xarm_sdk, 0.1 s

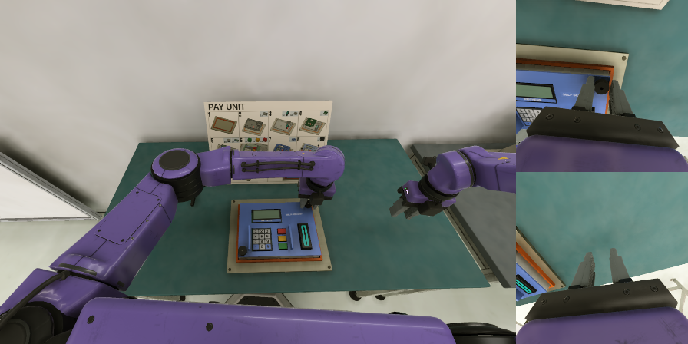R 380 -400 116, 0 0 -100, -10 -100 0, 30. L 422 -148 65, 0 0 -100, -3 -100 0, 29. Base. Camera 124 3 635, 59 3 -81, 5 -100 0
right.set_servo_cartesian([379.7, -400.3, 116.2, -179.9, 0.2, -5.6])
right.set_gripper_position(268)
left.set_servo_cartesian([422.0, -148.0, 64.8, 180.0, 0.0, -1.9])
left.set_gripper_position(266)
base.move(0.0, 0.0, 0.0)

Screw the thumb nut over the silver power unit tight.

right.set_servo_cartesian([379.6, -400.1, 116.3, -179.9, 0.2, -5.6])
left.set_servo_cartesian([422.1, -148.2, 65.5, 180.0, 0.0, 36.1])
